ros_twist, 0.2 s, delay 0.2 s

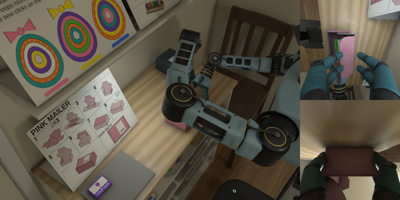R 463 -69 37, -3 81 -59, -100 -3 0, 101, tips 19 -60 132, 19 57 133, -19 58 133, -19 -62 131. L 499 10 210, 12 1 -99, 99 5 12, 32, tips 18 24 131, 19 -24 131, -19 -24 131, -19 24 131. Base. Camera 46 809 1066, 41 -54 -73, -80 -60 -1

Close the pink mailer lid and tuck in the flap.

right_twist: {linear: {x: 0.000, y: 0.000, z: 0.000}, angular: {x: 0.00, y: 0.00, z: 0.00}}
right_gripper: {position: 0.087}
right_thumb: {thumb_x: 0.000, thumb_y: 0.000, thumb_z: 0.000}
right_index: {index_x: 0.000, index_y: 0.000, index_z: 0.000}
right_middle: {middle_x: 0.000, middle_y: 0.000, middle_z: 0.000}
right_ring: {ring_x: 0.000, ring_y: 0.000, ring_z: 0.000}
left_twist: {linear: {x: 0.001, y: -0.001, z: 0.004}, angular: {x: 0.00, y: 0.00, z: 0.00}}
left_gripper: {position: 0.030}
left_thumb: {thumb_x: 0.000, thumb_y: 0.000, thumb_z: 0.000}
left_index: {index_x: 0.000, index_y: 0.000, index_z: 0.000}
left_middle: {middle_x: 0.000, middle_y: -0.006, middle_z: 0.004}
left_ring: {ring_x: 0.000, ring_y: 0.000, ring_z: 0.000}
cmd_vel: {linear: {x: 0.000, y: 0.000}, angular: {z: 0.00}}
